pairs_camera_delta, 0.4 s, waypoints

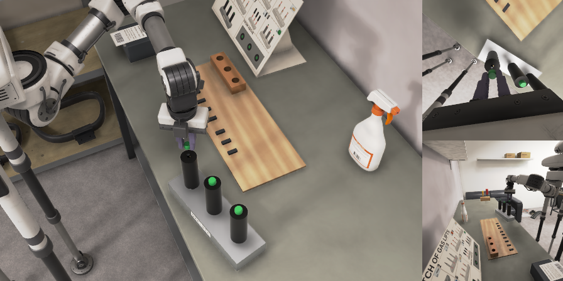R -60 8 1247, 4 62 78, 98 11 -14, 17. Base. Camera 1209, -4 -63 -78

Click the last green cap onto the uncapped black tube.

position x=+1 y=+19 z=+23 grip=-17 | base forward=+0 left=+0 turn_left=+0.0
